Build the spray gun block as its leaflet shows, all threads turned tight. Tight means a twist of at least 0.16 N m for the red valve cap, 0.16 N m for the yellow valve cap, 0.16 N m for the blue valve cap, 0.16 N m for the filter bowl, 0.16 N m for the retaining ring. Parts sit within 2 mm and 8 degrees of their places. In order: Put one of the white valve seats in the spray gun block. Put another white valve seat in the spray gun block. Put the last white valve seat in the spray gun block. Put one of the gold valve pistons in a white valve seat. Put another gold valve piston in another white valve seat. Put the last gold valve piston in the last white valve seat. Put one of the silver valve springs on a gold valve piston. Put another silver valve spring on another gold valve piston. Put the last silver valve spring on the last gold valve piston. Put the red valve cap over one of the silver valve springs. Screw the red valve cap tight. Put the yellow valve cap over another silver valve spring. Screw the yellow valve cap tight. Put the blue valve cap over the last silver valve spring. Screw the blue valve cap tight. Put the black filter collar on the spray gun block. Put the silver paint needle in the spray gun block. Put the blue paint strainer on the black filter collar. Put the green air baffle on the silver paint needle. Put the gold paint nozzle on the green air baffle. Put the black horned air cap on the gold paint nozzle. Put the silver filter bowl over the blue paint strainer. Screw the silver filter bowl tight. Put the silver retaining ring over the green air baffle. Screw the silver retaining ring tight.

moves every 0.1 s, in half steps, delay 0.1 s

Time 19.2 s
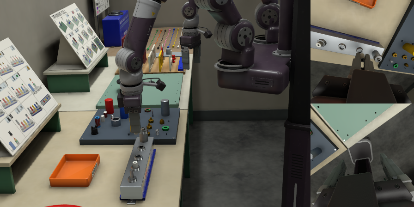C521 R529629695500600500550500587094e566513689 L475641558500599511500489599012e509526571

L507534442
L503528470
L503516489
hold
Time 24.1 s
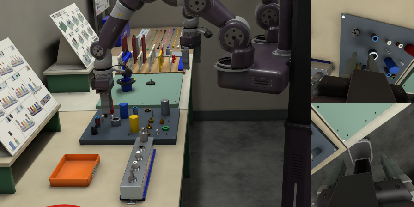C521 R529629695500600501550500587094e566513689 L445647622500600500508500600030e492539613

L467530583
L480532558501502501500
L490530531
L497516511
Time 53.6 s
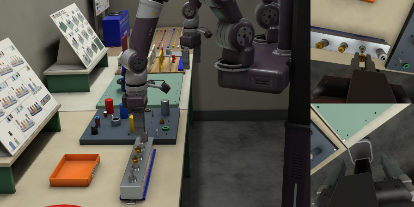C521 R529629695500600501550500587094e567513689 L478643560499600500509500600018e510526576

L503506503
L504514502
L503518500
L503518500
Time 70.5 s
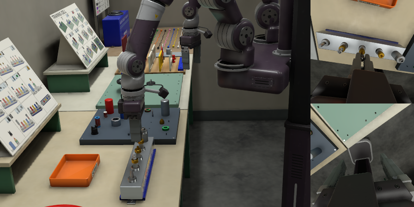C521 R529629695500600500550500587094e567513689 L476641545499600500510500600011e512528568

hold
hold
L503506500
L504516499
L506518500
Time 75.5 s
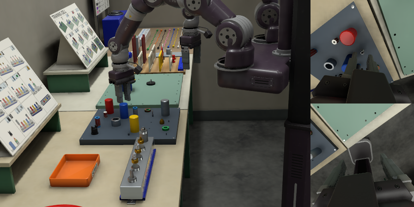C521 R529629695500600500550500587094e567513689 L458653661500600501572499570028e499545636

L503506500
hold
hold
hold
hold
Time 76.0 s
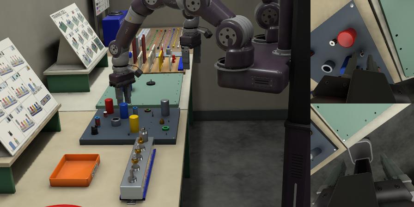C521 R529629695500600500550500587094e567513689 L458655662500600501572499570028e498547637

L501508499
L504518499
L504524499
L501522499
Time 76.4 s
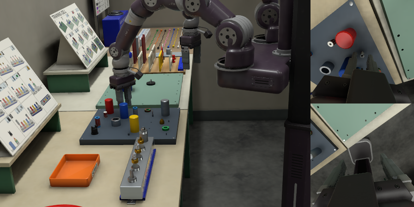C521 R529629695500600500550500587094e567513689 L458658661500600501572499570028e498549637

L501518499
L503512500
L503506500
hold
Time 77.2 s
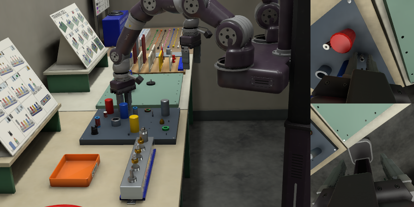C521 R529629695500600500550500587094e567513689 L458662661500600501572499570012e497552637

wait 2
L501498501500500503496
L501498501500500503504
L501498499500500500500
hold
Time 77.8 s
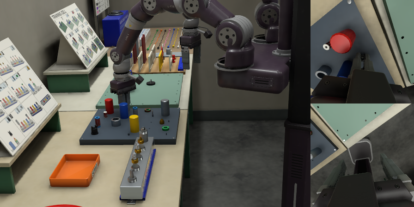C521 R529629695500600500550500587094e567513689 L458662661499600501572500570011e497552638

hold
hold
L503482500
L503462500
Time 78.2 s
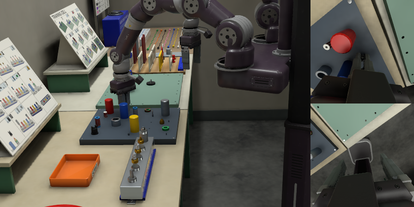C521 R529629695500600500550500587094e567513689 L458662661500600501572500570011e497552637

L503436500
L503420494
L506422473500498500500
L511438447499496499500
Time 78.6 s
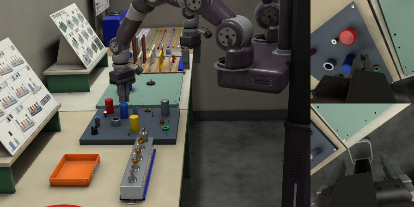C521 R529629695500600500550500587094e567513689 L458650661499600501572500570011e500543636

L517456420499494499500
L521468403499492499500
L524476392499490499500
L524480392499488499500
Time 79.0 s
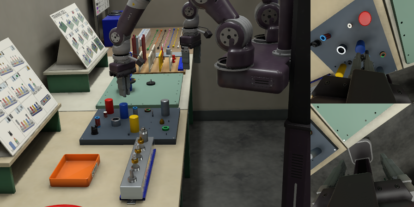C521 R529629695500600500550500587094e567513689 L461640646499600501569500573011e504531626

L526486391499488499500
L526490391497488500500
L524492389497488500500
L524494389497486500500
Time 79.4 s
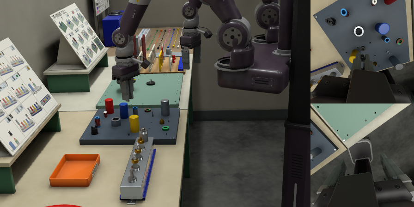C521 R529629695500600500550500587094e567513689 L466637623499600502562499578011e507525613

L526496391499486499500
L526498391499488499500
Re501500499 L524500389497488500500e502490439
L523500391497488500500
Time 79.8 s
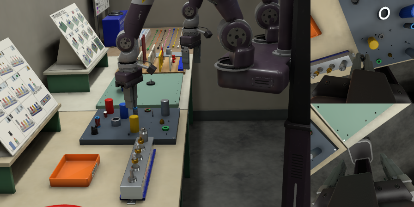C521 R529629695500600500550500587094e567513689 L470637600499600502554499584011e509522599

L524504392497488500500
L527508392497490500500
L525510394497490500500
L522512402497492500500
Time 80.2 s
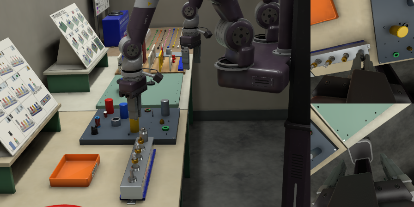C521 R529629695500600500550500587094e567513689 L475638577499600501547500588011e510521586

L516514429497494500500
L512514457
L507508481
hold
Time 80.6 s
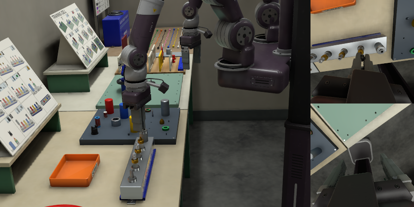C521 R529629695500600501550500587094e567513689 L478641561499600500543500590011e511524577

L503498500500500500500
hold
hold
L504508502
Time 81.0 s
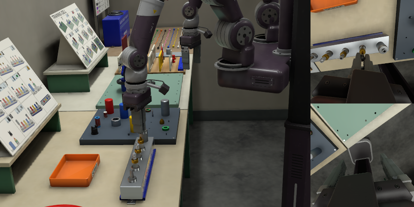C521 R529629695500600500550500587094e567513689 L478641560499600500543500590011e511524576

L504516502
L504516502
L503514500
L503514500
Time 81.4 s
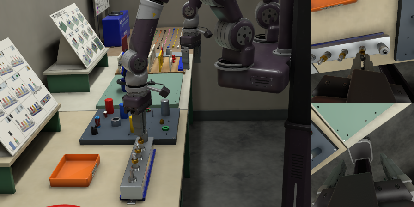C521 R529629695500600501550500587094e567513689 L478644560499600500543500590011e509526575

L503514500
hold
hold
L501500501500500500512
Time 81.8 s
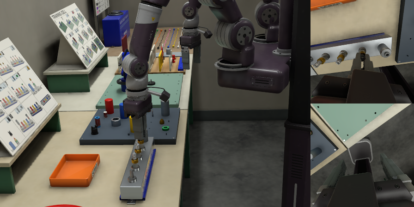C521 R529629695500600501550500587094e567513689 L478647560499600500543500590011e508528575

hold
hold
hold
L504480502
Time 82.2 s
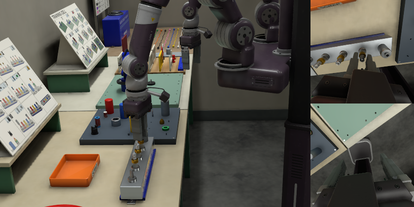C521 R529629695500600501550500587094e567513689 L478647560499600500543500590023e508529575

L503462506
L494452527500494500500
L485452552500486500526
L475462579500476500500
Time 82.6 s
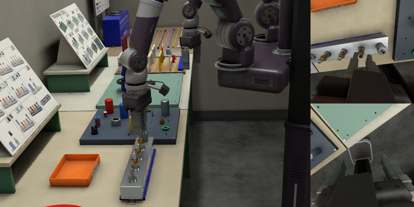C521 R529629695500600501550500587094e567513689 L478641563499600500542500591023e510524578

L466476600500470500500
L463488609500464500500
L463494611503460500500
L464498613503456500500
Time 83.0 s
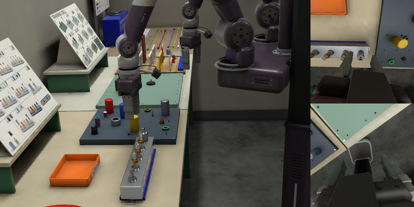C521 R529629695500600501550500587094e567513689 L471636582499600499522501597049e509521590

L463500611501454501500
L463504611501452501500
L464506613503452500500
L464508613503452500500
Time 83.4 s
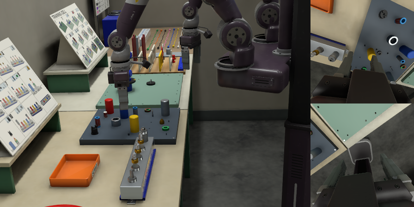C521 R529629695500600501550500587094e567513689 L462636605499600499489501599049e505524603

L463510611501452501500
L462512610503454503500
L465514610503454503500
L465516610501456501500
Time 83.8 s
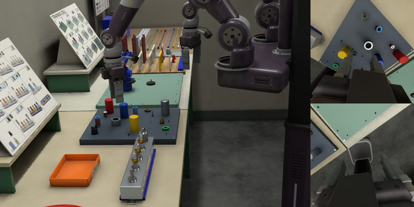C521 R529629695500600501550500587094e567513689 L454638629500600499456500590049e500530616

L465518610501460501500
L465522607501466501500
L466524600503472503500
L475522574503480503500
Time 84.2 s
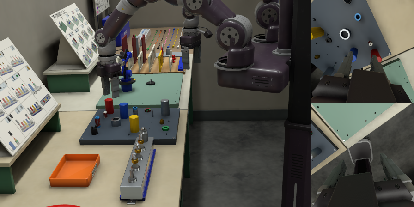C521 R529629695500600501550500587094e567513689 L446642652500600499432501573049e496542629

L486520545503488500500
L495512521
hold
hold
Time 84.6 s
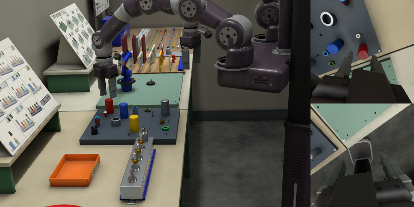C521 R529629695500600500550500587094e567513689 L442646663501600500425500566049e493551635

hold
hold
L501512501
L501526501
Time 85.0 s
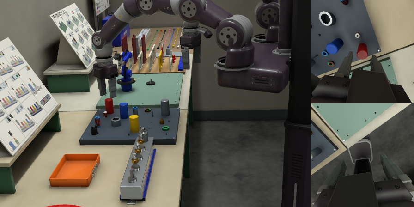C521 R529629695500600500550500587094e567513689 L442646663500600500425500566049e493551635

L503534500
L503532500500500503500
L503524500
L503516500
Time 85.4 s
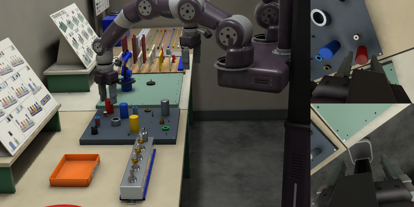C521 R529629695500600500550500587094e567513689 L442654663499600500425499566049e492556636

L501508499
hold
hold
L501498499500500500460
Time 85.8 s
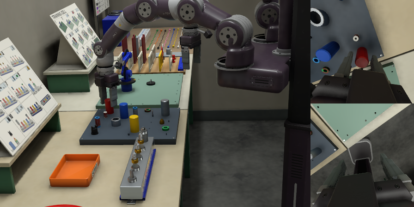C521 R529629695500600500550500587094e567513689 L442656663499600500425499566049e492558636

L503498500500500500460
L503498500500500500466
hold
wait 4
L503482497500498500500
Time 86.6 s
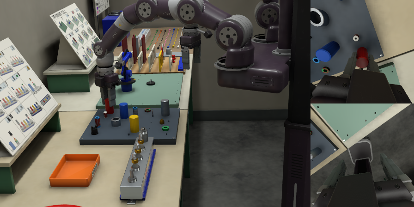C521 R529629695500600500550500587094e567513689 L442656663499600500425499566031e492558636

L505466490500494500500
L510450464500484500500
L518444436500472500500
L523446415501462499500
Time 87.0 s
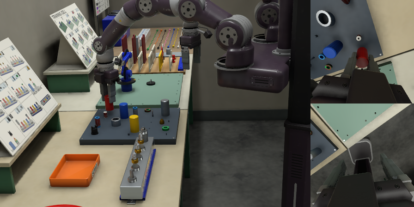C521 R529629696500600500550500587094e567513689 L443650660499600500421499561031e493551634

L526456404501454499500
L527464398500448497500
L528470394499444499500
L527474395499442499500
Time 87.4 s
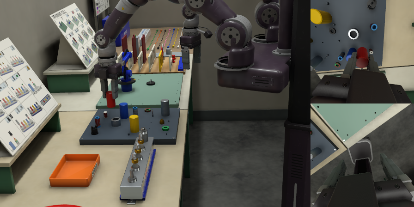C521 R529629695500600500550500587094e567513689 L448640640499600502406498533031e497537622

L528476394501438499500
L530480395501434499500
L528482394500432497500
L528484394500430497500
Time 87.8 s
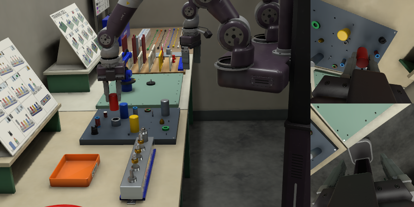C521 R529629695500600500550500587094e567513689 L453636618498600503401499488031e501528609

L528484394500428497500
L530486393500428497500
L530486393500428497500
L528488394500430497500
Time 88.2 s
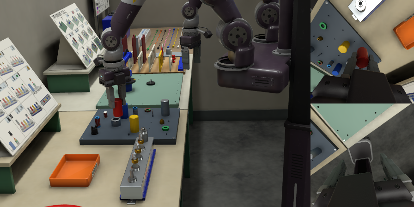C521 R529629695500600500550500587094e567513689 L459633595498600504420501440031e505523596

L528490394500430497500
L530490393500430497500
L530492393499434496500
L528494391499436496500
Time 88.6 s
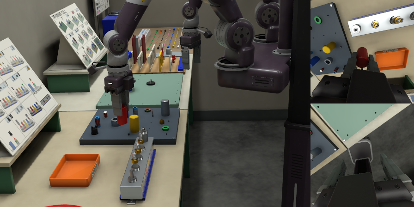C521 R529629695500600500550500587094e567513689 L465631570498600505465504407031e510522581

L528494391500440497500
L528496394500446497500
L528498394500450497500
L527502395499454499500
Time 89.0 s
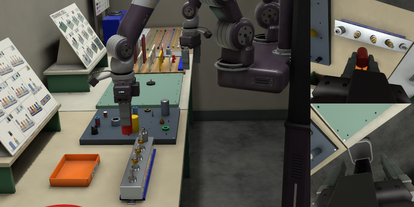C521 R529629695500600500550500587094e567513689 L470630550498600506502506400031e512523572

L526504404499462499500
L521508427499474499500
L514510455499484499500
L508506479
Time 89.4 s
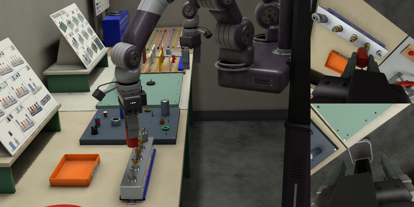C521 R529629695500600500550500587094e567513689 L475631531498600506529507404031e515528561

L503500494
hold
hold
L501508501
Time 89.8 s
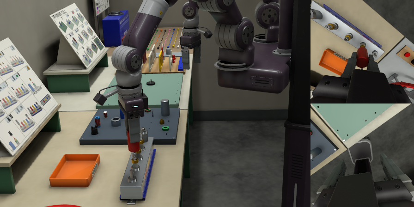C521 R529629695500600500550500587094e567513689 L475632528498600506532506405031e515529559

L501520501
L501534501
L501542501
L501538501
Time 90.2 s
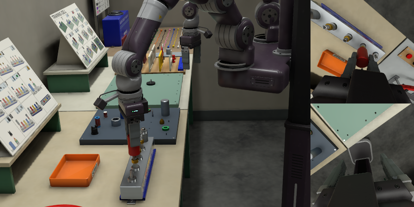C521 R529629695500600501550500587094e567513689 L475637528499600506532506405031e513531558

L501526501
L504512502
hold
hold
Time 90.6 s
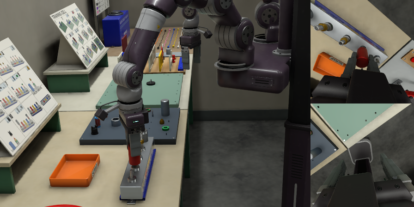C521 R529629695500600501550500587094e567513689 L475643528498600506532506405031e511535557

hold
L501506499
L503514497
L503514497
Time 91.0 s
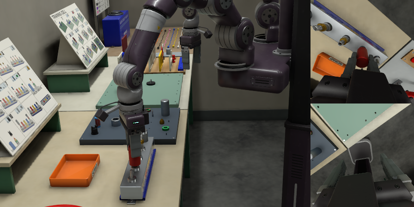C521 R529629695500600501550500587094e567513689 L475644528498600506532506405031e511536556

L503510500
L501504504
L501500507
L501500507499500499500
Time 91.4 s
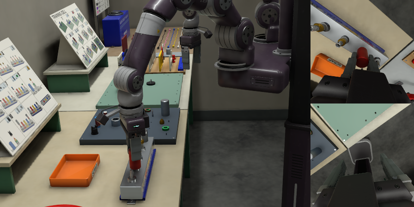C521 R529629695500600501550500587094e567513689 L475646528498600506532506405031e511537556

hold
L501498504496500498500
L501500504493500498500
L501502501
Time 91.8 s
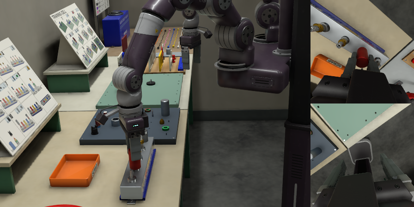C521 R529629695500600501550500587094e567513689 L475647529500600502532502405031e510537557

L503504500496500498500
L503504500
hold
hold
L501500501500530500500
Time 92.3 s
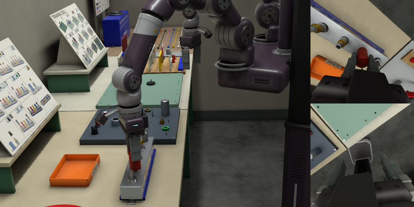C521 R529629695500600501550500587094e567513689 L475647529501600500532500405031e509538558

L501500501500564500500
L501500501500588500500
L501500501501600501500
L501500501501606501500
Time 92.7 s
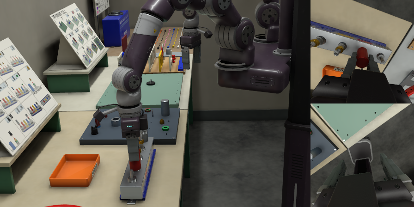C521 R529629695500600501550500587094e567513689 L475648529501600500493500400031e509538558

L501500501503610500500
L501500501503608500500
L501500501503608500500
L501500501503608500500
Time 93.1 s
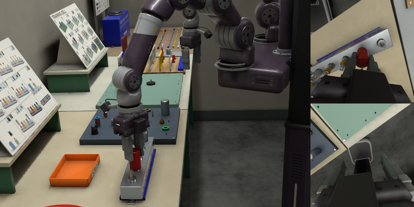C521 R529629695500600501550500587094e567513689 L475648529500600499418500443031e509537558

L501500501504606499500
L501500501504608499500
L501500501504606499500
L501500501503608497500
